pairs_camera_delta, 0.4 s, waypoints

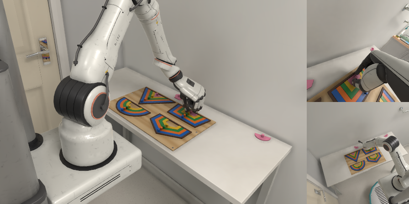R 186 35 1251, 2 79 62, 95 17 -25, 7, tips 21 46 177, 22 87 179, 9 62 96, -14 58 85, -31 57 79. Base. Camera 690, 3 -86 -51

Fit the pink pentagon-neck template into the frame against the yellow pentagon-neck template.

position x=+0 y=-4 z=-2 grip=+1 thumb thumb_x=+0 thumb_y=+0 thumb_z=+0 index index_x=+0 index_y=+0 index_z=-1 middle middle_x=+0 middle_y=+0 middle_z=+8 ring ring_x=+0 ring_y=+0 ring_z=+7 little little_x=+0 little_y=+0 little_z=+2
